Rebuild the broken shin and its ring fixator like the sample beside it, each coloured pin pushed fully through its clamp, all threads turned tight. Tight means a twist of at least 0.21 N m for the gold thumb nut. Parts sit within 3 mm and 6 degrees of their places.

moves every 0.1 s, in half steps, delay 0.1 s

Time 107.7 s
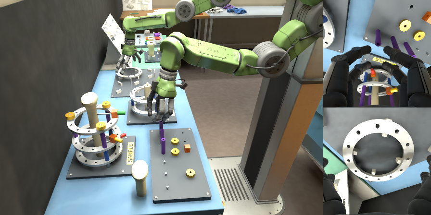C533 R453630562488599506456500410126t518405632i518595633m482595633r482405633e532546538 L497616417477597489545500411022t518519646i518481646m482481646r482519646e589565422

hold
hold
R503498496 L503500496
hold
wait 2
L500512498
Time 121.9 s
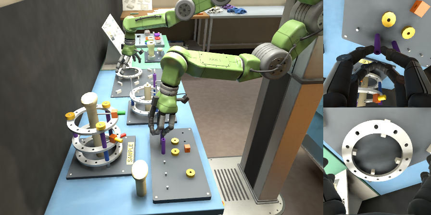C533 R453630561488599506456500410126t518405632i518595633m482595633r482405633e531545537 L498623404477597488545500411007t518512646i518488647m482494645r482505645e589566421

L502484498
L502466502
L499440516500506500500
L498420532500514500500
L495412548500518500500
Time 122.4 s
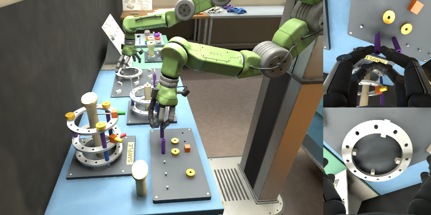C533 R452630561488599506456500410126t518405632i518595633m482595633r482405633e531545537 L497612407477597489541500409007t518512646i518488647m482494645r482505645e588563421

L494414562500518500500
L492418572500518498500
L492422574500518498500
L489424575502518498500
L491426578502518500500
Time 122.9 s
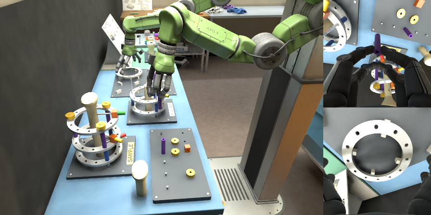C533 R453630561488599506456500410126t518405632i518595633m482595633r482405633e531545537 L495592425476597493526499403007t518512646i518488647m482494645r482505645e583556423

L491426580500518500500
L492432582500520500500
L492444584500518498500
L493462580502516498500e466478526
Re498498500 L494492552502512500500e478498518
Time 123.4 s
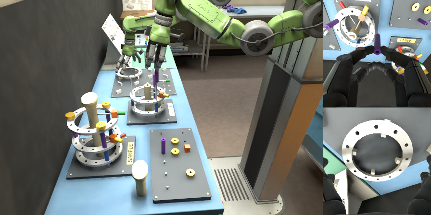C533 R453630561488599506456500410126t518405632i518595633m482595633r482405633e531545537 L492576446475597496511499401007t518512646i518488647m482494645r482505645e575548429

Re498496502 L498518520e493514507
L502518500
hold
hold
L503500496
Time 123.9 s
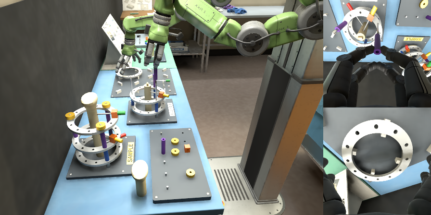C533 R453630561488599506456500410126t518405632i518595633m482595633r482405633e531545537 L491579449475597498508500400007t518512646i518488647m482494645r482505645e575550430

L502502498
L502504498500502498500
L503506496
L501508496
L503510496
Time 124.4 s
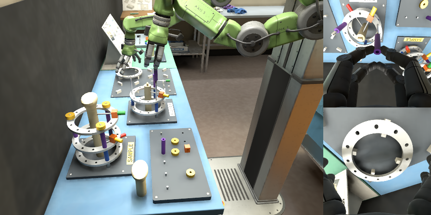C533 R452630561488599506456500410126t518405632i518595633m482595633r482405633e531545537 L491580449476597498507500400007t518512646i518488647m482494645r482505645e574551430

L502510498
L502508498
L502504498
hold
hold
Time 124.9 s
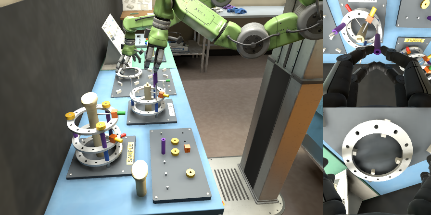C533 R452630561488599506456500410126t518405632i518595633m482595633r482405633e531545537 L491582449476597498507500400007t518512646i518488647m482494645r482505645e575552429

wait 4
L505500497
hold
hold
hold
L502510498
L502524498
